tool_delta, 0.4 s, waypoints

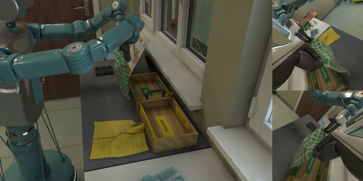R -52 452 1061, 0 100 0, -22 0 97, 0, tips 15 42 123, 20 55 125, 4 54 125. L -91 452 1226, 0 100 0, -23 0 97, 0, tips 16 -42 122, 21 -56 124, 4 -54 124. Base. Camera 735, -1 51 86, 100 2 0

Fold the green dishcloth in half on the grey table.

R500500501499500501500t502510496i500491496m500496499 L500500500500500500501t501492497i499506498m500502499 B500499500
